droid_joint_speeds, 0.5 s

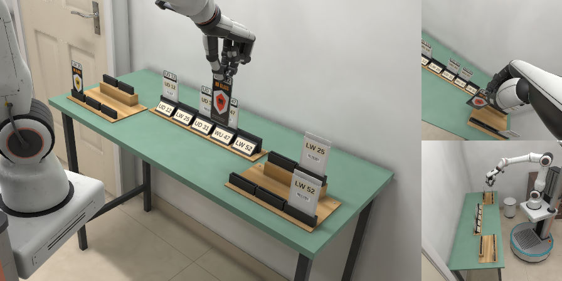R joints 48 -12 117 19 47 -59, 470 -303 326, 11 -2 -99, 94 -32 11, 0, tips 22 60 176, 33 75 178, 11 76 177, -13 58 83, -29 54 77. Torso joints 492. Base. Camera -580 -690 770, 81 32 -50, 39 -92 5

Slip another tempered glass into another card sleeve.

[0.48, 0.40, -0.40, 0.18, 0.32, -0.63, 1.00, 0.000, 0.000, 0.000, 0.000, 0.000, 0.000, 0.000, 0.000, 0.000, 0.000, 0.000, 0.000, 0.000, 0.000, 0.000, 0.000, 0.000, 0.000, 0.000]
